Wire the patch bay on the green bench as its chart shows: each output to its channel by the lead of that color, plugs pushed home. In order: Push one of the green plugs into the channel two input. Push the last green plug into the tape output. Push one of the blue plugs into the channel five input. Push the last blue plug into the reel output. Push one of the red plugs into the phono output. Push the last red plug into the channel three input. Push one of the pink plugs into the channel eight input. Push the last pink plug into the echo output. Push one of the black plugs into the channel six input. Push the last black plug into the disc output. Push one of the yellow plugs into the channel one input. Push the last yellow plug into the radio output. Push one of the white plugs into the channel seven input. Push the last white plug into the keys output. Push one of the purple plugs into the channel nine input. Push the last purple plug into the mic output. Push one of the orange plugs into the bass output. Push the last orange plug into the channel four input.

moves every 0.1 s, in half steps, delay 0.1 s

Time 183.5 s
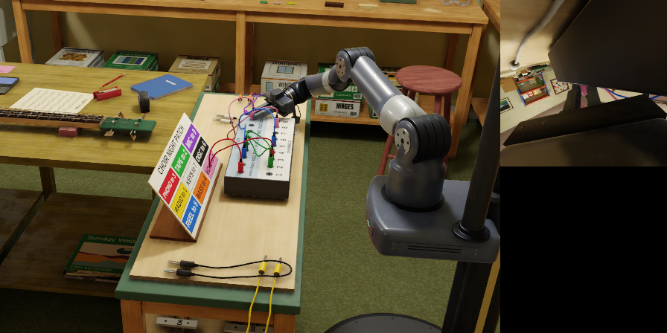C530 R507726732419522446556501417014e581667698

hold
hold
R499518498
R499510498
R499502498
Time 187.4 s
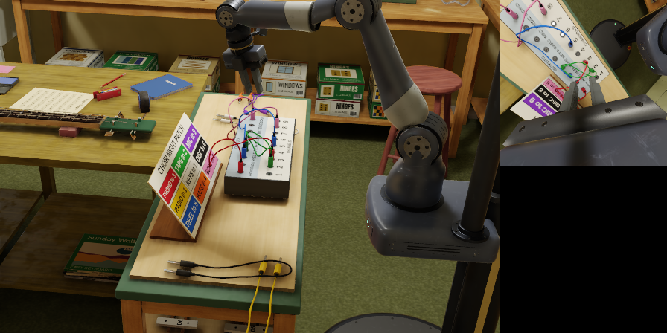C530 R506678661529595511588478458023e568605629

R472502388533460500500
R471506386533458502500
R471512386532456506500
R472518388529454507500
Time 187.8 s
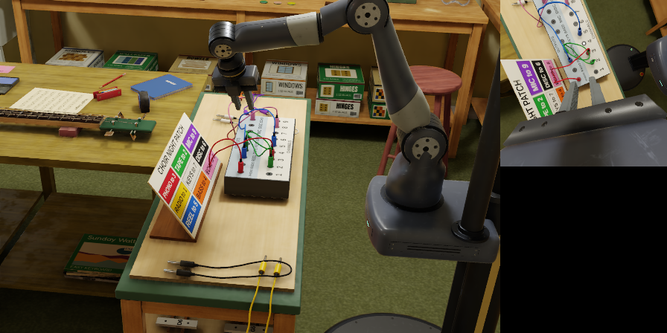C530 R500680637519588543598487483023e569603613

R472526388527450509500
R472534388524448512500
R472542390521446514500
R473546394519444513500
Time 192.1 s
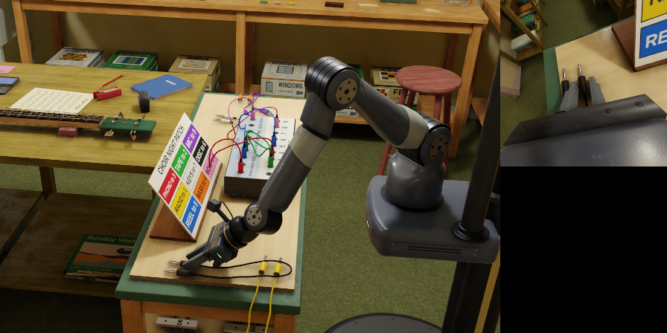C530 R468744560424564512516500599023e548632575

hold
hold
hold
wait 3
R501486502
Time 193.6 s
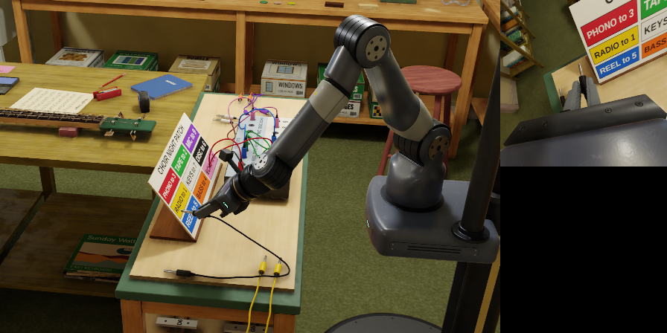C530 R477714576430567526536501593013e563612586

R551420593498536493500
R554424598496538493500
R554428600496540493500
R555434602494542490500
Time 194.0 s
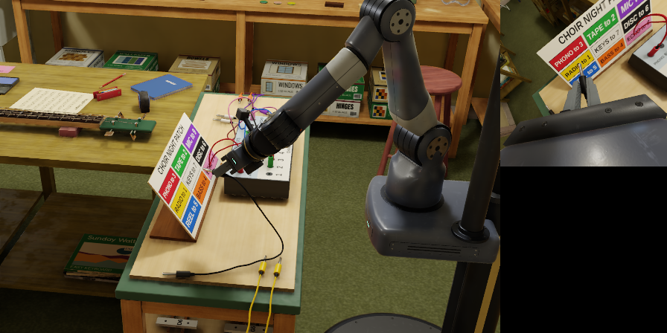C530 R489696598444571542562502579013e581599600

R555436604492542490500
R555438604492542490500
R555440604492542490500
R556444607488544489500
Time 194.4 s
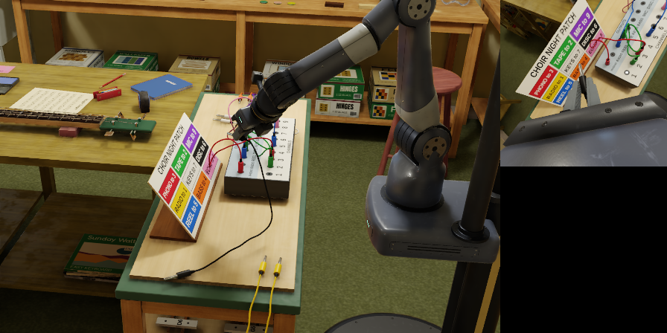C530 R501682620464578551583501556013e592594609

R558446609486546488500
R556448607486546490500
R556448607484546490500
R557452605480546491500
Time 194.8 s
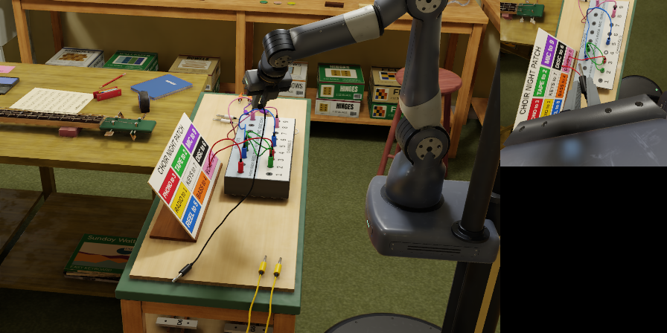C530 R513671642488586549597499526013e600593614

R555456604478548490500
R555456604475550492500
R551462601472550495500
R549468594469548499500
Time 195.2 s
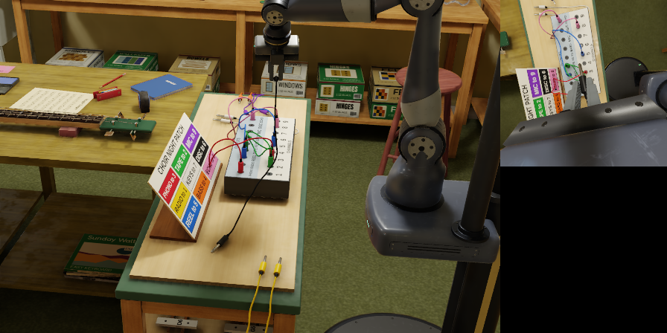C530 R524662664507595531599495491013e599593619

R546472590467548502500
R542478580466548506500
R537484575465548510500
R531490567466544514500
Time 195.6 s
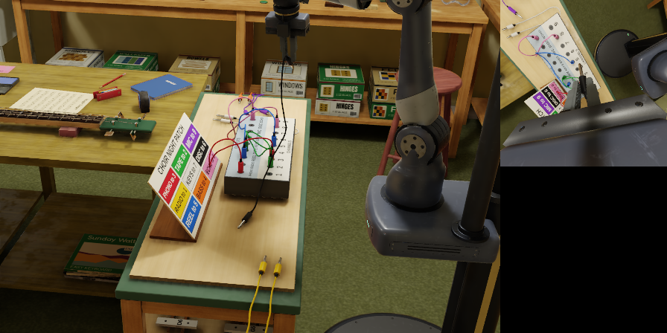C530 R532657680510599506592493462013e595594626

R526498560467544519500
R522508553468544523500
R516516545469542525500
R507526539472542530500
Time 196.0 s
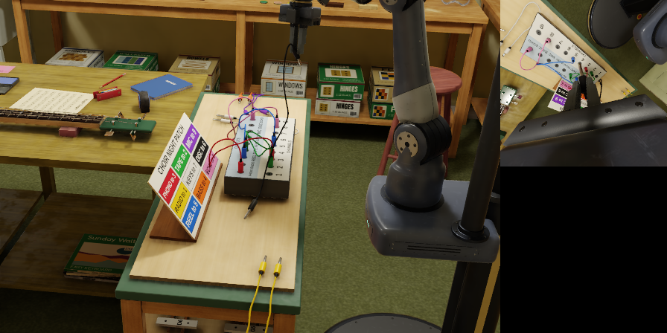C530 R537658694490597477574492433013e594597640

R498538533477540534500
R488562524480540538500
R477584517485538537500
R469600509490530531500
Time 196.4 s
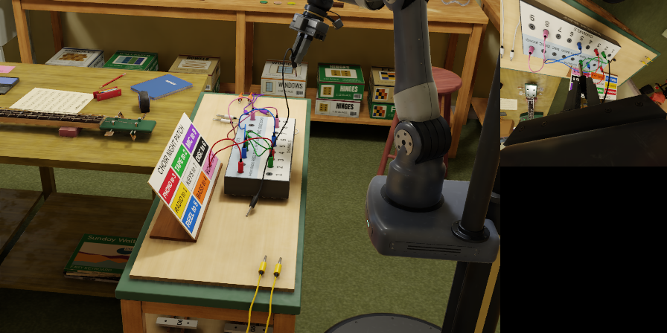C530 R535671700456585470552497415013e597599645

R465610502494522523500
R468614496496514516500
R475612494500508510500
R481606493
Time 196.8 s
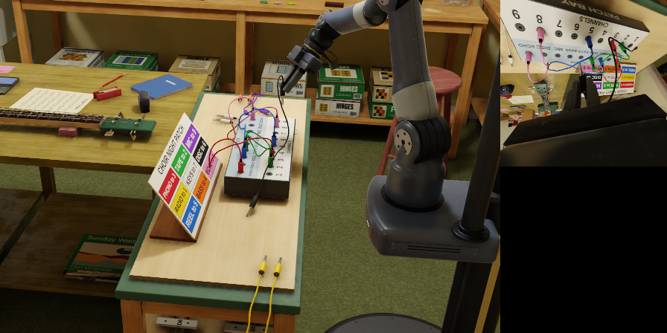C530 R528696700442577473541499409013e593603653

R489590495501502502500
R495568497
R499546496500500500500
R500526498
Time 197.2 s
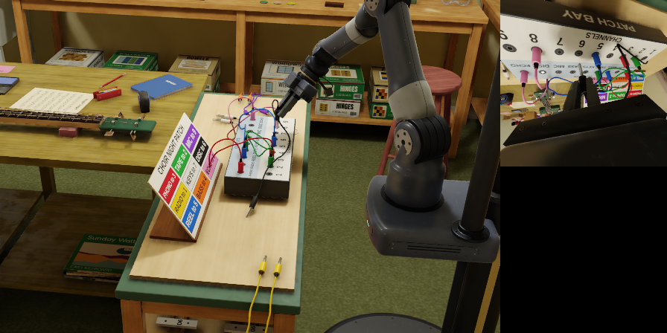C530 R526712699441576474541500409013e589608660

R500512498
hold
hold
hold
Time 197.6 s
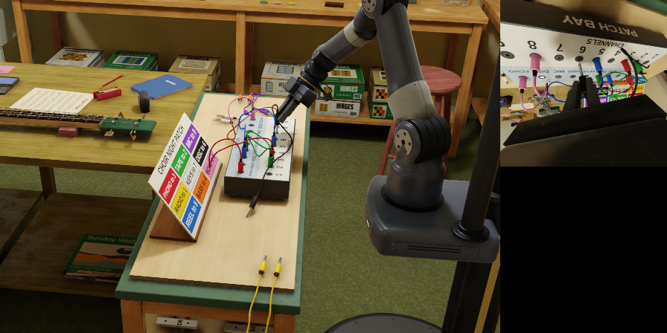C530 R526713699441576474541500409013e589609661

hold
hold
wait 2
R499500498
hold
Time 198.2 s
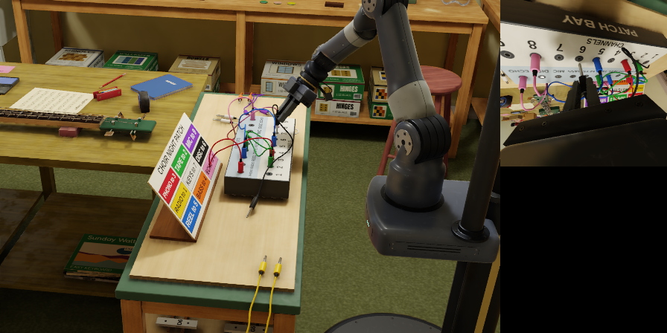C530 R526713699441576474541500409013e588609661

hold
hold
R499504498498500501500
R495512495497500503500
R493516496497500503500
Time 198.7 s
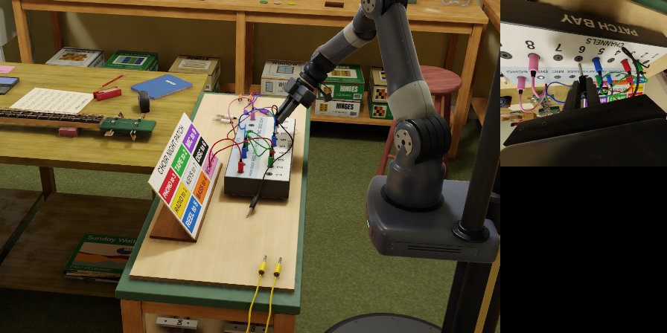C530 R525715698440575473541499409013e588610662

R495514497
R499510498498500501500
R500508498
R502506500
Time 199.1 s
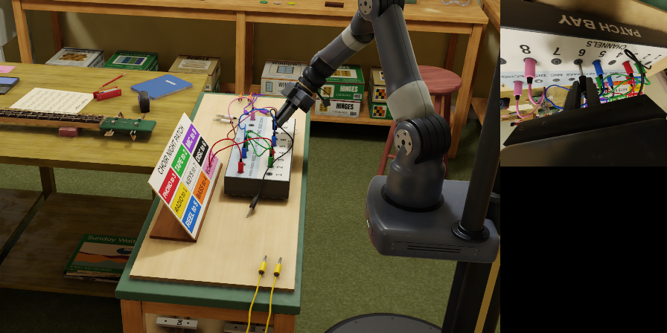C530 R524718698439574471541498409013e587612664

R500506500
R500508498
R500510498
R499510498
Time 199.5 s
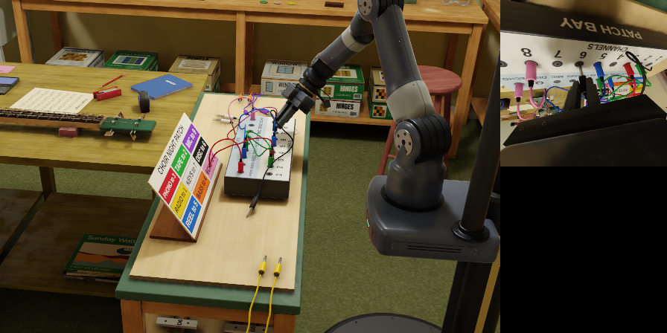C530 R525719698439574472540499409013e587612665

R499504498500500500500
hold
hold
R499506496
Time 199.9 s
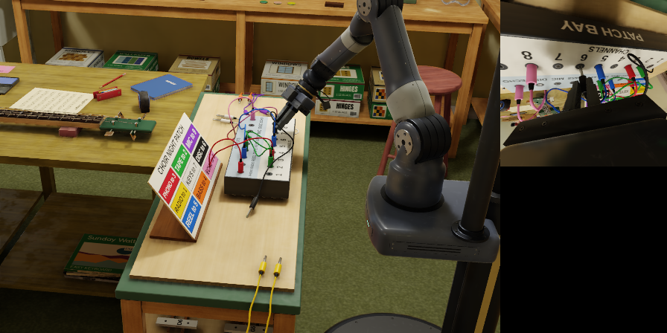C530 R525720698439575472540499409013e586612665

R499514496
R499520498
R500524498
R503528497
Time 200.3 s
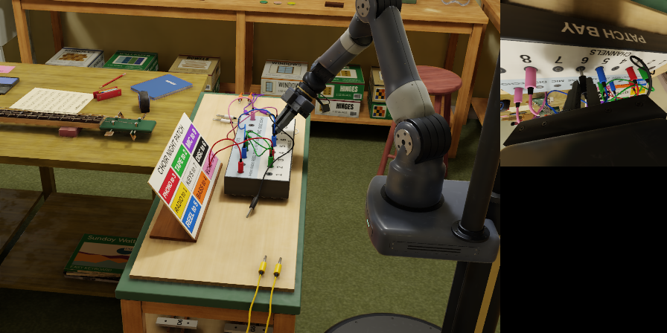C530 R524722698438573472540499409013e586614667

R503530497
R501530496
R501534496
R501530496
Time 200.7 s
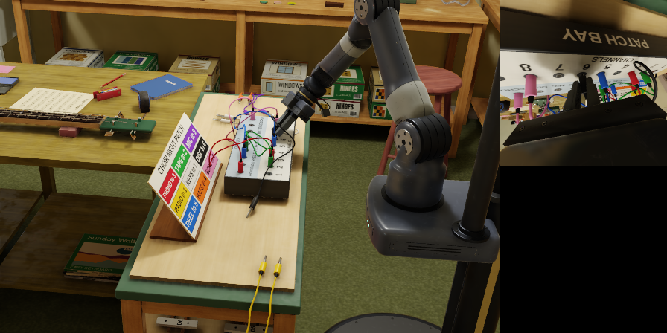C530 R524725698437573472540499408013e585615669

R501528496
hold
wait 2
R501516496
R501510496
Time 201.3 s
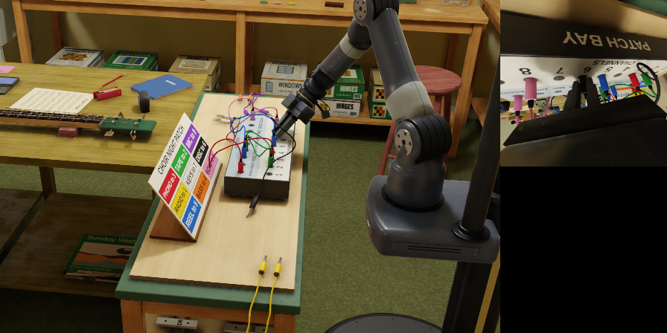C530 R524726698437572472540499409013e585616670

R501504496
R501498496
R501496496
hold
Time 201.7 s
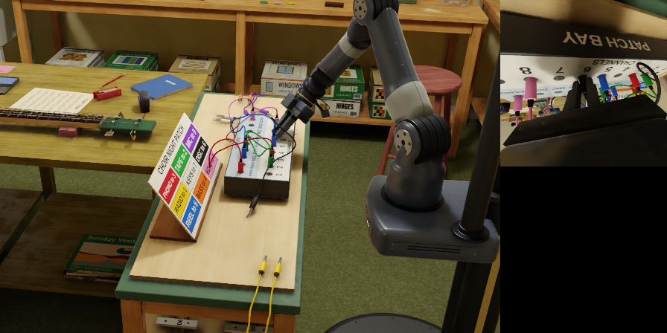C530 R524726698439574472540499408013e585616668

hold
R501498496500500500511
R501500496
hold
hold
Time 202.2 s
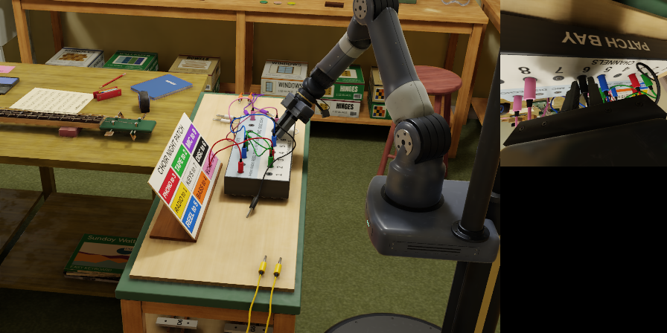C530 R524726698439574473540499408024e585616668

hold
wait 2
R507488504
R517474508
R534450514
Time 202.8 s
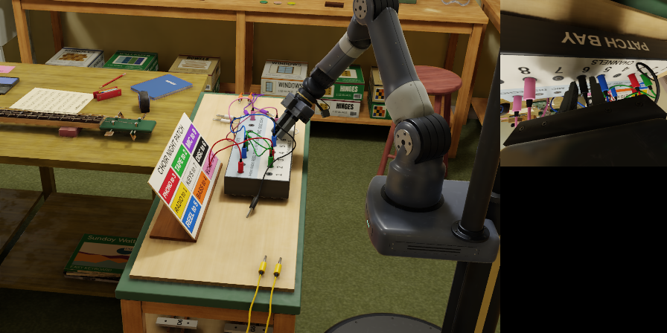C530 R525725699439574473540499408024e586614668

R547432518498500500500
R552410515494504499500
R546398507489512495500
R523408481478524488500
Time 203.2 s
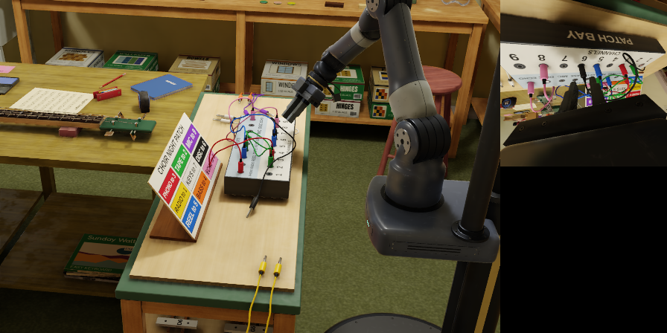C530 R535708702439574472538496408024e595606659

R498428456467534482500
R486442441462540478500
R481454436462542478500
R478464431462542478500
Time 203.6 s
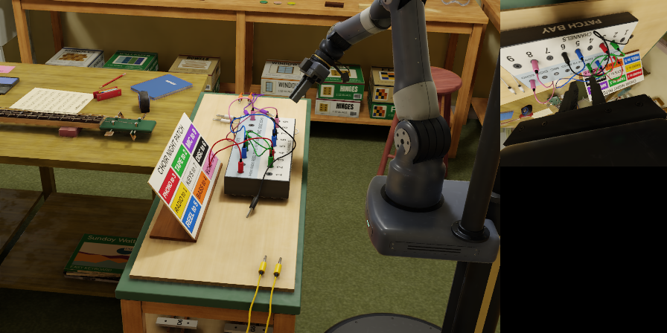C530 R535693693442575470511470405024e598599646

R477470426463542476500
R476476424465542477500
R473482419465542475500
R471492417467542475500
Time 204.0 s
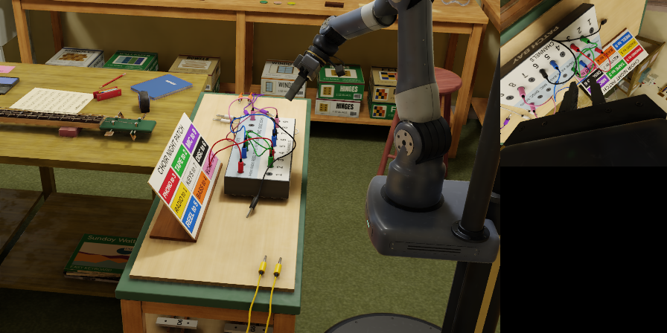C530 R530687678445577467479449416024e599596637

R472502415467544475500
R474512415469544476500
R473522417469544474500
R473534419469544474500
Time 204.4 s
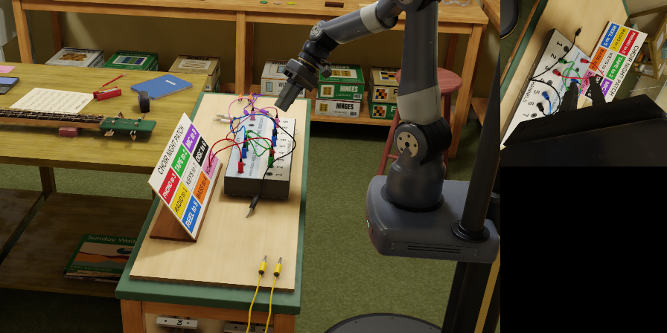C530 R524688657450579465441439447024e600594627

R474546421469544474500
R477560426472546472500
R478570431474546473500
R477582435476546473500
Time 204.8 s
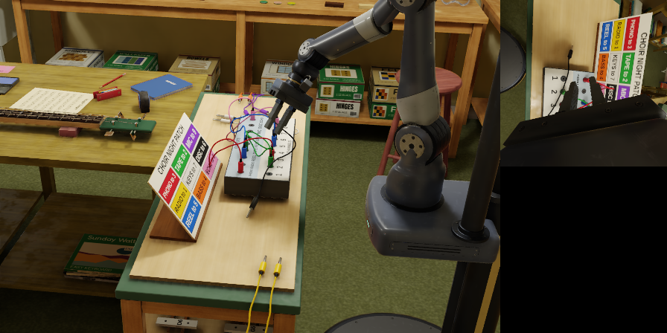C530 R519698642454581464419445479024e596594626

R480590439478544474500
R482590448481540477500
R485580459484532482500
R489562470490520489500
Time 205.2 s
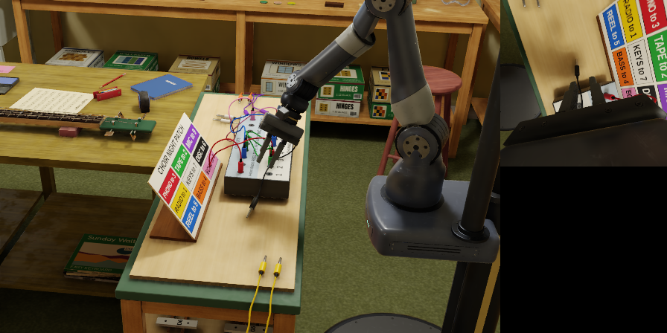C530 R513719628460584464409464519024e578600630

R492544482495512495500
R494526490
R497512497
R500504500500500500500
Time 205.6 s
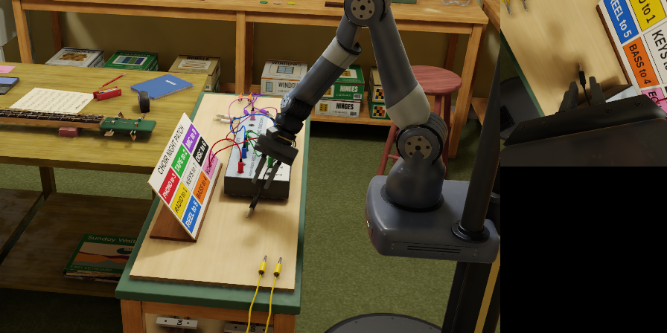C530 R512728624461585465409469528024e572603631

hold
hold
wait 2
R499502498499502496500
R495506495496504491500
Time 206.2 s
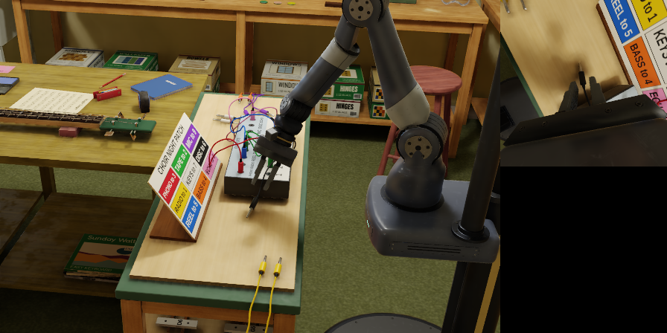C530 R511728624461585465409470528024e571604631

R492512492495508486500
R492516490494510482500
R492518490493512480500
R492518490491512479500
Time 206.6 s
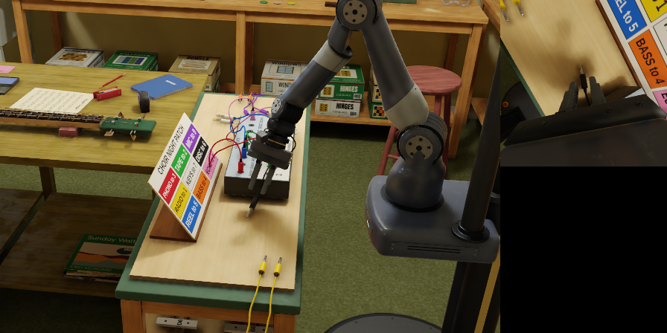C530 R509732622470588463408484536024e566606630

R494518492493512480500
R495520495494510482500
R497522497495508486500
R498526500496504491500
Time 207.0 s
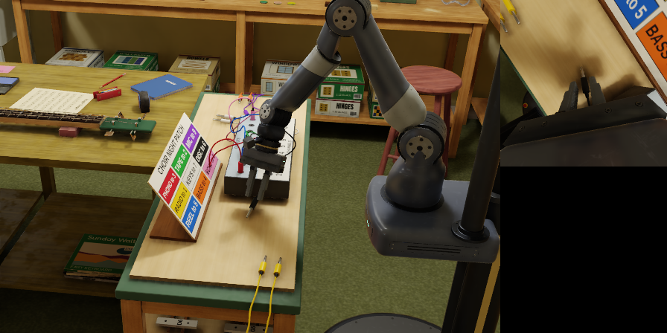C530 R508737620479590460410498543024e560610631

R500522502
R503518505
R503510505
R503504503
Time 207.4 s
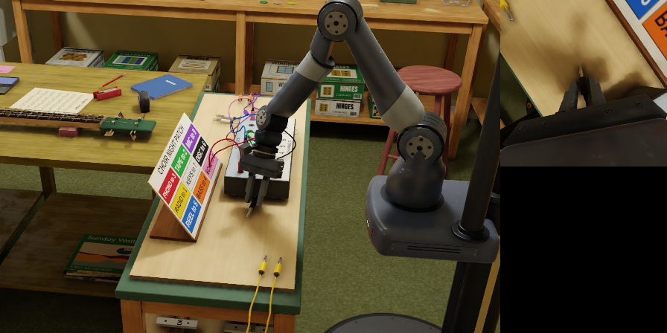C530 R508741621481590460410500544024e557613633

hold
hold
R500498500500500500476
hold
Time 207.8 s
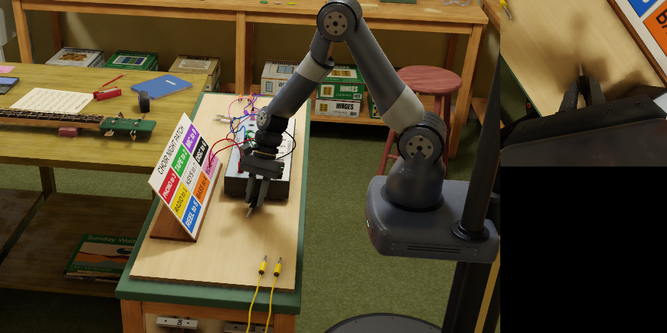C530 R508741621481590460410500544024e557613633

hold
R502500500
hold
hold
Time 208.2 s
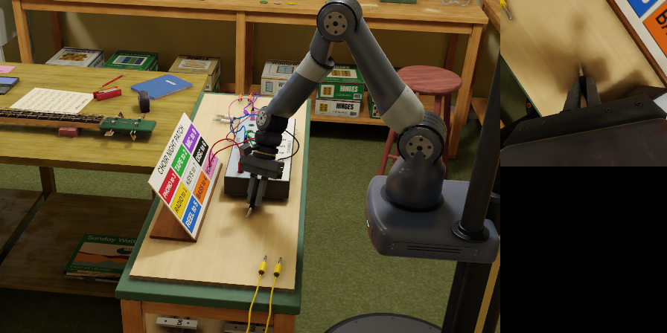C530 R508741621481590460410500544013e557613633

hold
hold
hold
hold
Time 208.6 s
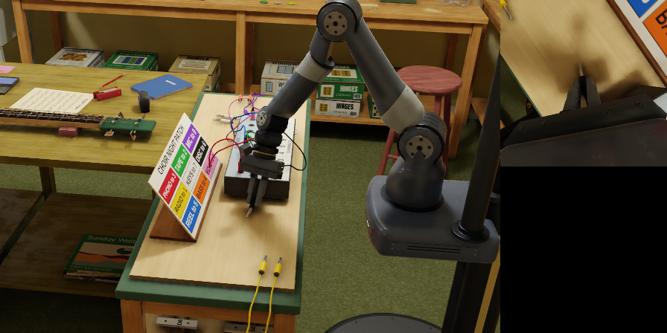C530 R508741621481589460410500544013e557613633

hold
R501486502
R501470504502502499500
R501442513505504497500
R501420523507504496500
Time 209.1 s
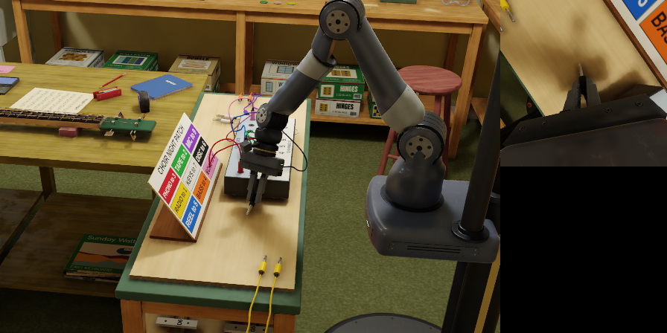C530 R508736622481590461410500545013e562609631

R499400539511506490500
R500390551516508485500
R501392564518510484500
R498394574521512482500
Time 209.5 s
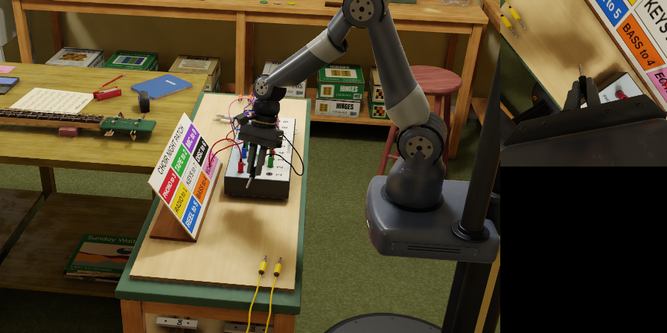C530 R508714631487595471413503549013e576601627

R498404584522512479500
R497412596524512477500
R498428607526512478500
R497440619526514478500
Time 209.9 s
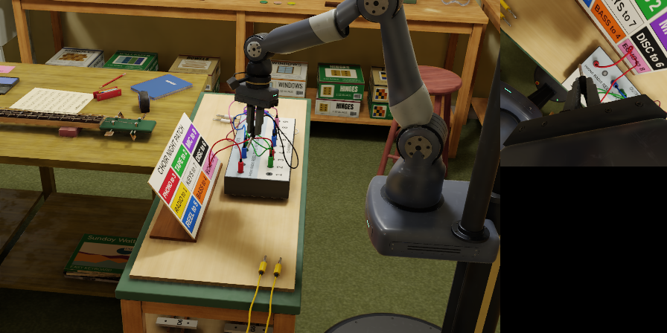C530 R507694650500599488419507558013e578600629

R498460625527514476500
R499478630529514476500
R497498629529514476500
R498512633529514474500
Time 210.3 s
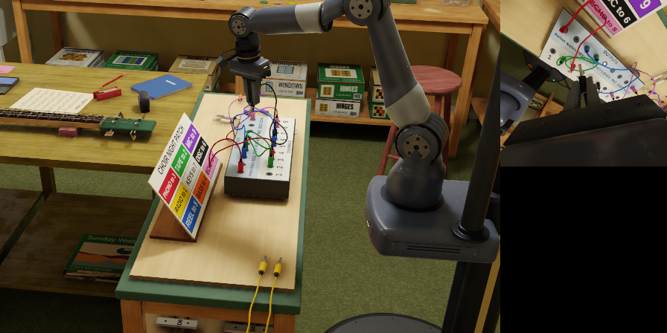C530 R507686677517598507427507568013e568607638

R497530629529514474500
R498544625531516475500
R498558615531514473500
R498568598529512476500
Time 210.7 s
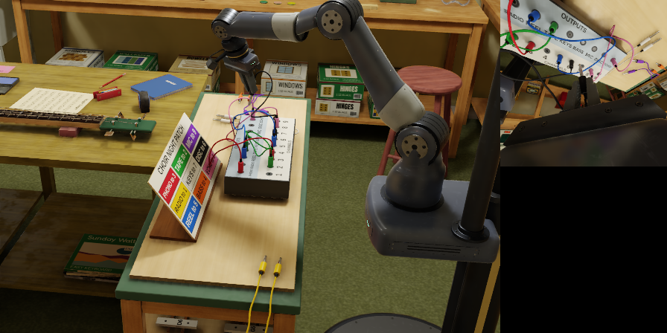C530 R506693705537590525437505578013e554624650

R499576578523510481500
R501576554516508485500
R501566531511504490500
R501550515505500495500
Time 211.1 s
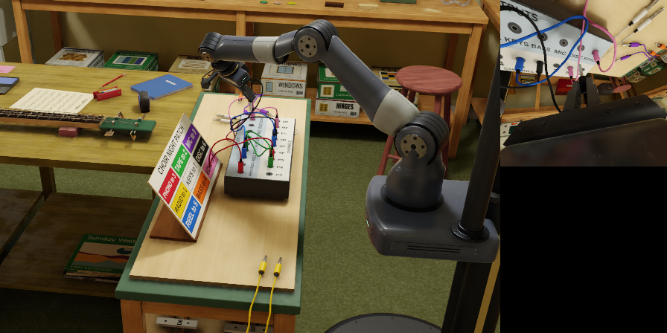C530 R506709720551579534444500583013e545641657

R501528504502500499500
R502514499
hold
hold
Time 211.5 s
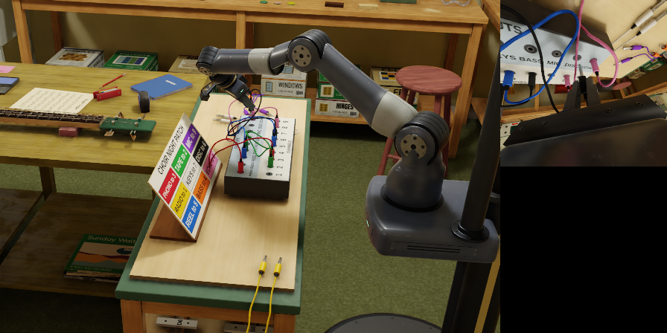C530 R506714722553577535444500583013e544643658

hold
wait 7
R506504499
R509510498
R508514500
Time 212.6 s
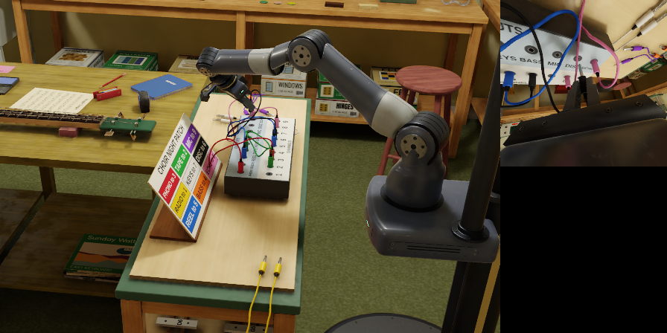C530 R506715721552577535444500583013e544643658

R506514499
R504510499
R502506499
R500506498
